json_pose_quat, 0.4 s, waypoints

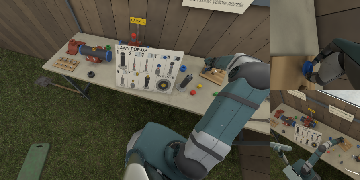R 784 -22 41, 33 -45 -83, 81 59 0, 11, tips 15 27 124, 16 63 125, 6 44 68. Base. Camera -4 207 658, 41 25 -88, 53 -85 0
{"arm": {"position": [0.784, -0.022, 0.041], "rotation": [0.260, 0.435, 0.852, -0.132], "gripper": 0.011, "thumb": [0.015, 0.027, 0.124], "index": [0.016, 0.063, 0.125], "middle": [0.006, 0.044, 0.068]}, "base": [0.000, 0.000, 0.000]}

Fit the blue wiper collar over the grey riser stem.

{"arm": {"position": [0.732, 0.004, 0.091], "rotation": [0.260, 0.434, 0.852, -0.133], "gripper": 0.000, "thumb": [0.017, 0.038, 0.122], "index": [0.017, 0.054, 0.122], "middle": [0.006, 0.044, 0.065]}, "base": [0.000, 0.000, -0.001]}
